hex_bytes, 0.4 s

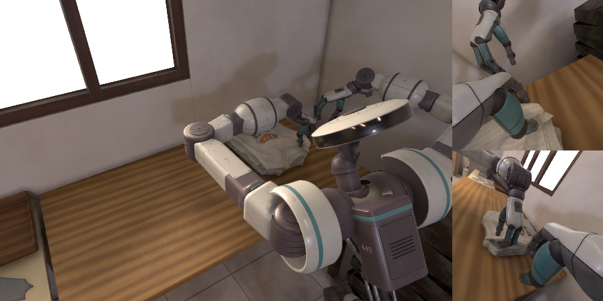R 462 796 1371, -23 97 -3, -97 -22 8, 40, tips 21 28 153, 30 88 155, 6 88 154. L 347 867 1275, -1 100 -1, -76 -1 -65, 37, tips 26 -26 153, 29 -90 153, 6 -76 154. Base. Camera 962, -2 58 81, 100 3 0

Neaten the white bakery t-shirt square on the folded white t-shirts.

800800800800800800A9B8008008008008008008008008007FF7A77DF89D802800A7F7CB7C97FE80A8358158017D3807800800800
